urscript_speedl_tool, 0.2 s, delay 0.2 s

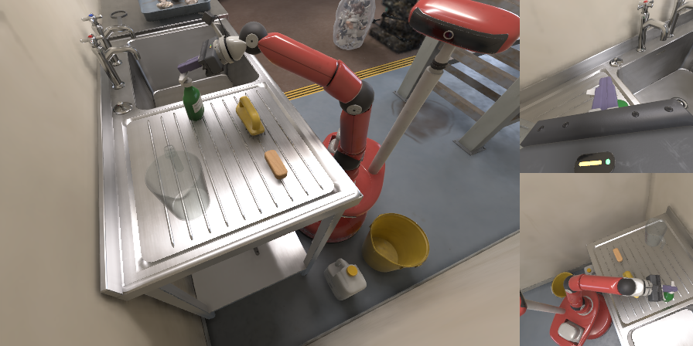R -235 382 654, -94 34 -2, -2 1 100, 0. Camera 1446, -2 81 58, 100 3 0

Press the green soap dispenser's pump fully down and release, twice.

speedl(in_tool([0.000, 0.000, 0.003, 0.00, 0.00, 0.00]), a=5)
rq_move(254)
